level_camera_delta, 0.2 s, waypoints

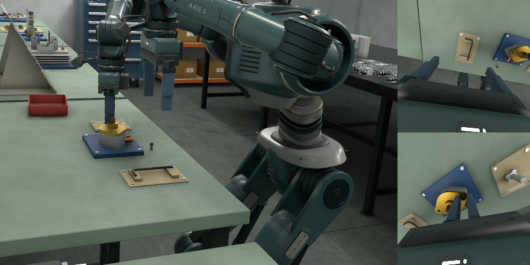R -200 353 1246, 0 100 0, -6 0 100, 16. L -69 237 1016, 0 100 0, -37 0 93, 110. Base. Camera 417, 2 29 96, 100 -7 0

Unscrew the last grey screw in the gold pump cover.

R500500500500556500500 L500500500 B500500500
